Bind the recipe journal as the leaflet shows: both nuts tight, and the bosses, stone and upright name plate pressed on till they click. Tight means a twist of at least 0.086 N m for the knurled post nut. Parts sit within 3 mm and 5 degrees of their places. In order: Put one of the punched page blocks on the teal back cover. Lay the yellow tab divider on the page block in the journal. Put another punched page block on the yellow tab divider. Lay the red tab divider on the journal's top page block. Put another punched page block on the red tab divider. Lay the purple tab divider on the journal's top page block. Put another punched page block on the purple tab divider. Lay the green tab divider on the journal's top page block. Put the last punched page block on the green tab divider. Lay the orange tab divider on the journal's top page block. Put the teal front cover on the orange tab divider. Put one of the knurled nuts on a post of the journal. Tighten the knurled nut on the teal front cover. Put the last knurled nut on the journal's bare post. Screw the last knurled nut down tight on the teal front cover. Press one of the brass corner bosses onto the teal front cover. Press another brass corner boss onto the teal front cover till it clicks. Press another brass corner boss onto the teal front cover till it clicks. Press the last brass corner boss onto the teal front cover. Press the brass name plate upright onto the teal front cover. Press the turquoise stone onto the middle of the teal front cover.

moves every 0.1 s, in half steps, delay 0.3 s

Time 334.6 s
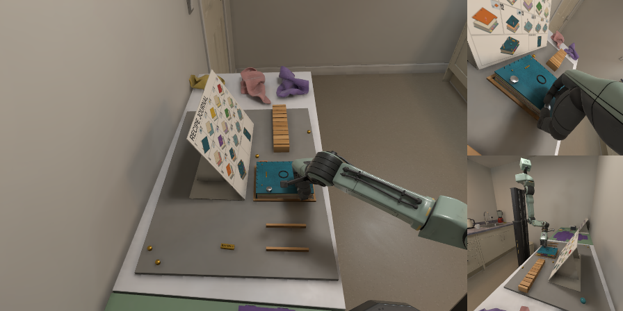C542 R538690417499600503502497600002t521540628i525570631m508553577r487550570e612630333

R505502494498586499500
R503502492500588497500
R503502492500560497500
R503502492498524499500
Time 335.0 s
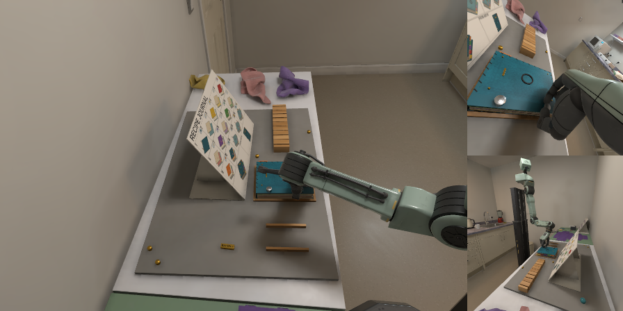C542 R538691418501600503556497583003t522540628i525570631m508554576r487551567e599628341

hold
hold
Rt503513494i503486492
Rt500502499i500497499
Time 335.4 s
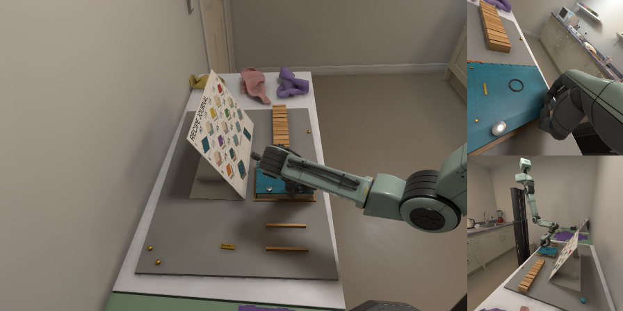C542 R538691417502600503581497558003t521540628i525570631m508554576r487551567e587624349

Rt499499500i499500500
R502502494i498501500
Rt499499500
Rt499499500i500501500
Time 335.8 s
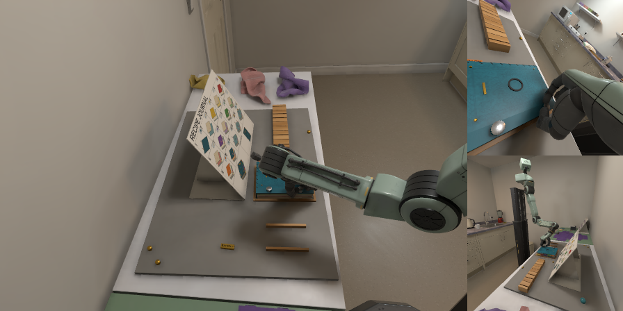C542 R538690417502600502581497558003t523540628i526571631m508554576r487551567e587624349

Rt499495500i499504500
Rt500493501i499508499m500499505r500498505
Rt501495500i499508499m500500507r500499506
Rt501499500i499506499m500501508r500499506
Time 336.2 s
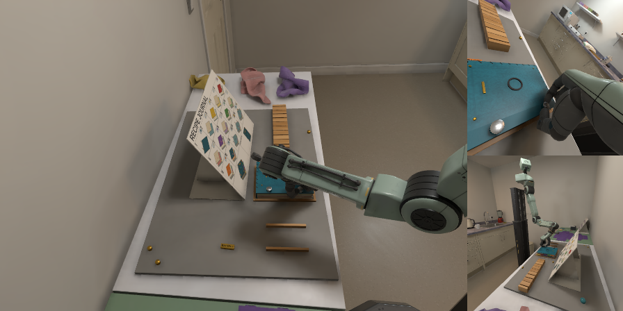C542 R538691417502600502581497558006t521538628i525573631m508554576r487551567e587624349

R500500503500486500500t501502500i500501500m500500507r500499507
R500500503500450500500i500498500m500499506r500499506
R502500501500422500500i500497501m500499505r500499505
R503500500500414500500
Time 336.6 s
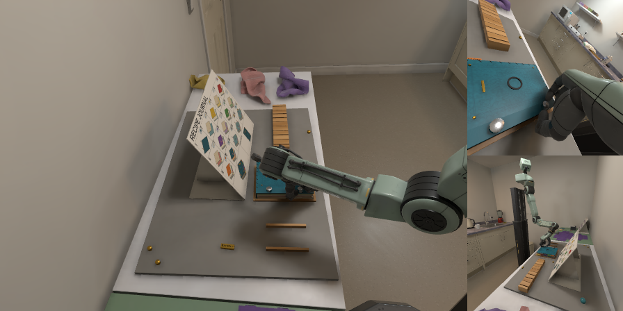C542 R538691416502600502580497559015t522533628i523581630m508554584r487550573e587624348

R503500502502418501500t500502499i500498499
R500500503502426501500t501506498i501495498m500500497r500500497
R499500502502432501500t500499500i500501500m499500500r500500501
R499500502500436503500t500498501i500501501r500500501
